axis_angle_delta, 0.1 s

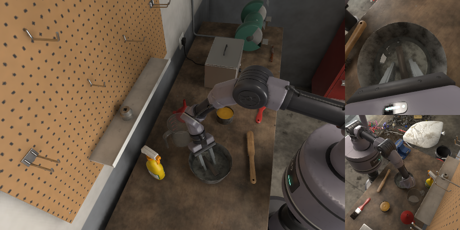R 476 -2 21, -36 30 -88, 64 76 0, 42. Camera 396 435 965, 28 -55 -78, -94 -33 -11

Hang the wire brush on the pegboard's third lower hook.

position: 0.0 0.0 0.0
